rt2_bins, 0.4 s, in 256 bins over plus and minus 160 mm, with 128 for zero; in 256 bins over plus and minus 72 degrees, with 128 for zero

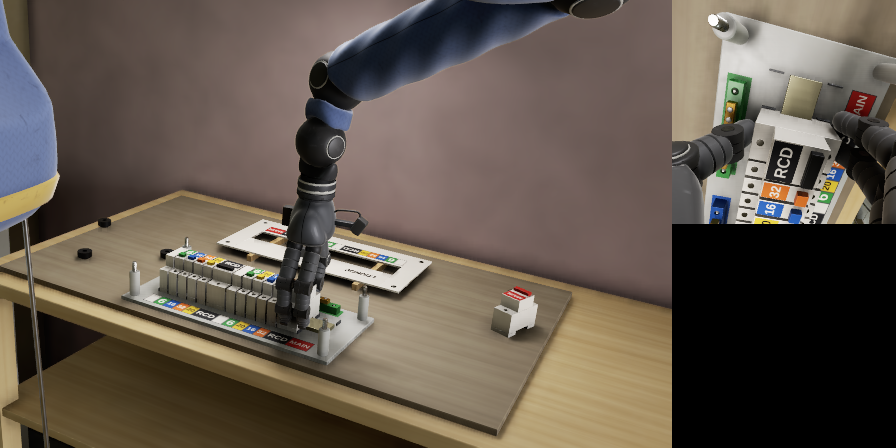R 533 -343 56, -1 2 -100, -100 -9 1, 69, tips 0 -37 178, 15 55 178, -15 54 179. Base. Camera -532 -772 598, 89 32 -33, 37 -93 8

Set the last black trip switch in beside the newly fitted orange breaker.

0 128 128 127 128 128 128 164 128 128 128 128 128 128 128 128 128 128 128 128
